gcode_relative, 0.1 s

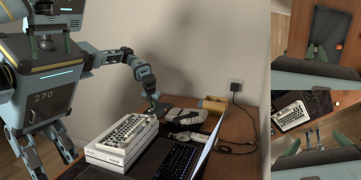R 400 -149 1216, 1 0 -100, 0 -100 0, 110. L 351 539 770, -5 30 -95, 99 16 0, 16. Base. Camera 1073 -561 1319, -59 75 -31, 79 61 -2

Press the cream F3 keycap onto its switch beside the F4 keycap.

T2 G91 G1 X0.1 Y0.0 Z2.5 A0.0 B0.0 C0.0 S13.6
